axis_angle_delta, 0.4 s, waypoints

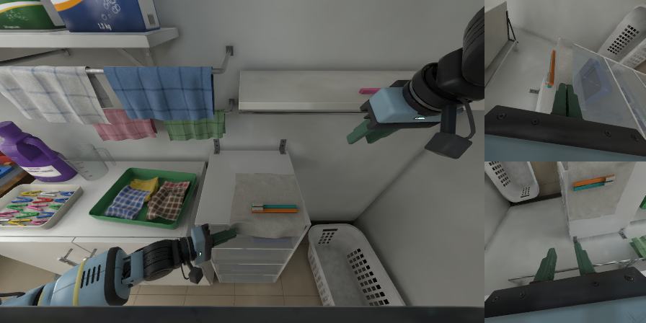R 444 -261 1197, 46 4 -89, -6 100 1, 34. L 371 33 882, 42 -88 -23, -22 15 -96, 2. Base. Head 0 43. Camera 152 0 1397, 73 0 -68, 0 -100 0

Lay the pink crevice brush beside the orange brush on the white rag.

right position: 1.6 -2.8 5.8; rotation: 0.00 0.01 -1.00 26.0
left position: 0.0 0.0 0.0; gripper: 0.0
base: 0.0 0.0 0.0
head: -0.1 0.0
